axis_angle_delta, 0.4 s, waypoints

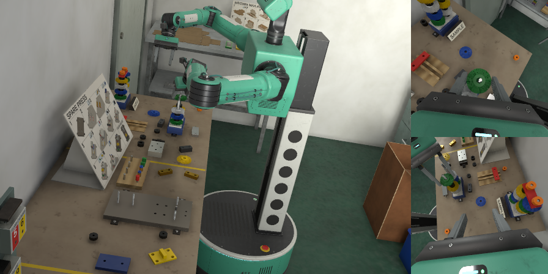R 525 -149 1033, 7 57 -82, 99 -12 0, 60. L 425 48 956, 21 -53 -82, -93 -37 0, 58. Base. Camera 488 2007 1771, -9 -89 -46, -99 3 15

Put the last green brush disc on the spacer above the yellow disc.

right position: 0.0 0.0 0.0; rotation: -0.99 0.12 -0.12 0.1
left position: 0.0 0.0 -2.4; rotation: 0.66 -0.41 0.63 0.1; gripper: 4.8
base: 0.0 0.0 0.0
